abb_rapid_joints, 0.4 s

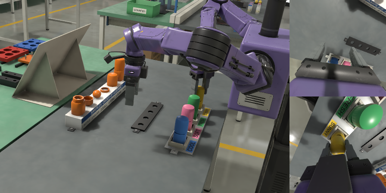R joints 116 33 67 141 -59 -81 -15, 270 -68 95, 0 0 -100, 64 77 0, 46. L joints 146 57 36 116 -40 -91 -99, 446 279 172, 0 0 -100, 21 -98 0, 80. Torso joints 704. Base. Camera 69 1294 682, 28 -86 -42, -93 -35 9
T_ROB_R: MoveAbsJ [116.1,32.8,67.1,140.8,-58.6,-80.8,-14.9], vmax, fine, tool0;
T_ROB_R: g_MoveTo 46.0;
T_ROB_L: MoveAbsJ [145.7,57.3,36.2,116.0,-39.7,-91.3,-98.6], vmax, fine, tool0;
T_ROB_L: g_MoveTo 79.8;
Set_torso [704.0];
Set_base [0.0,0.0,0.0];

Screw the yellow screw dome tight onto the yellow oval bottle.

T_ROB_R: MoveAbsJ [127.6,27.5,58.9,140.8,-56.8,-68.4,44.7], vmax, fine, tool0;
T_ROB_R: g_MoveTo 38.6;
T_ROB_L: MoveAbsJ [145.7,57.3,36.2,115.9,-39.5,-91.4,-98.7], vmax, fine, tool0;
